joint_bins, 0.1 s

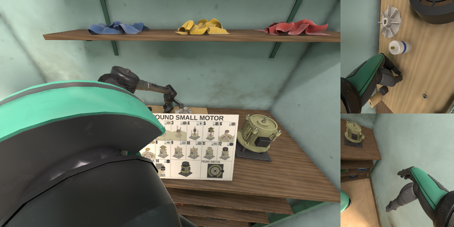R joints 114 105 -60 127 -72 100 -161, 259 -376 481, 0 0 -100, 99 14 0, 96, tips 15 -12 123, 21 106 124, 4 106 125, -13 107 122, -28 104 102. L joints 74 71 -108 58 79 -51 10, 379 658 27, -52 19 -83, -83 -36 44, 0, tips 15 -36 125, 17 -52 126, 7 -44 68, -10 -41 60, -21 -41 54. Torso joints 416. Base. Head 57 39. Camera 50 72 587, 42 65 -63, 84 -55 -1

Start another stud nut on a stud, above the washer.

128 128 128 128 128 128 128 255 128 128 128 128 128 128 128 128 128 128 128 128 128 128 128 127 134 128 138 117 138 141 0 128 128 128 128 126 129 128 128 128 128 128 128 128 128 128 128 128 128 128 128 128
